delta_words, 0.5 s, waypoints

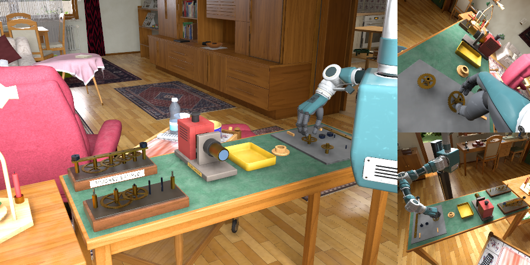R 406 496 1379, 0 100 -1, -92 -1 -39, 27, tips 15 26 124, 23 67 126, 7 68 125, -10 41 66, -21 39 59. Base. Camera 553, 0 34 94, 100 1 0

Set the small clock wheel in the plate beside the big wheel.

R left 1 down 11 close 17t500508500i500489500m500490500r500500500l501500499
